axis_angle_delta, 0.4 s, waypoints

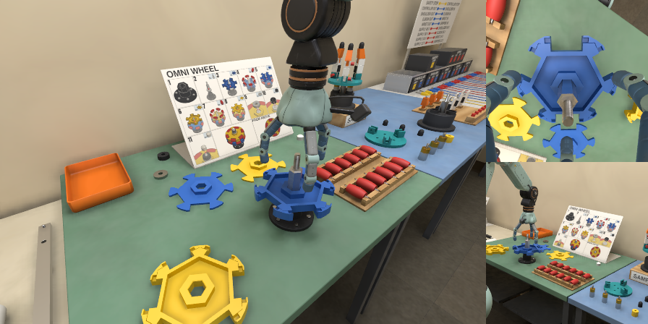R 388 2 136, 0 1 -100, 18 98 1, 119, tips 0 -68 147, 58 34 147, -58 33 148. Base. Camera 183 350 376, 62 -60 -51, -71 -71 -2

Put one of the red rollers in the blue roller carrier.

position: 0.0 0.0 4.2; rotation: 0.06 0.99 0.09 0.2; gripper: 12.2; thumb: 0.0 -0.1 -0.1; index: 0.1 0.1 -0.1; middle: -0.2 0.2 -0.1
base: 0.0 0.0 0.0
